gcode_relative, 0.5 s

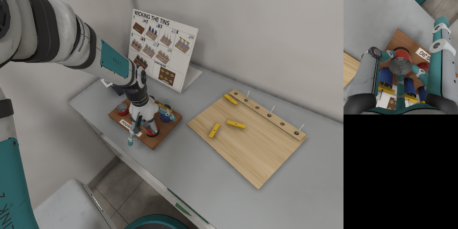R 444 292 79, 0 0 -100, 25 97 0, 49, tips 0 -32 147, 100 -33 140, 19 26 147, -19 26 147, -93 -31 143. Base. Camera 269 -102 672, 36 49 -80, 69 -71 -12

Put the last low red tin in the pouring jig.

G91 G1 X2.2 Y0.6 Z-24.9 A0.0 B0.0 C0.0 S34.5
